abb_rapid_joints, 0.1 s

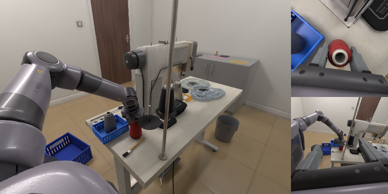R joints 52 9 3 130 -87 91 -18, 326 -78 463, 10 99 -7, 93 -7 35, 94. L joints -55 116 25 91 -97 45 60, 483 519 80, 32 21 -92, 53 -85 -2, 52. Torso joints 336. Camera 121 66 529, 61 64 -46, 72 -69 0
T_ROB_R: MoveAbsJ [51.8,8.6,3.2,130.0,-87.2,91.1,-18.3], vmax, fine, tool0;
T_ROB_R: g_MoveTo 94.0;
T_ROB_L: MoveAbsJ [-55.0,115.8,25.1,91.1,-97.0,45.1,60.2], vmax, fine, tool0;
T_ROB_L: g_MoveTo 52.2;
Set_torso [335.5];

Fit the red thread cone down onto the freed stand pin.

T_ROB_R: MoveAbsJ [51.8,8.6,3.3,130.1,-87.1,91.2,-18.2], vmax, fine, tool0;
T_ROB_L: MoveAbsJ [-51.4,114.5,24.7,92.6,-96.4,47.4,57.3], vmax, fine, tool0;
T_ROB_L: g_MoveTo 42.2;
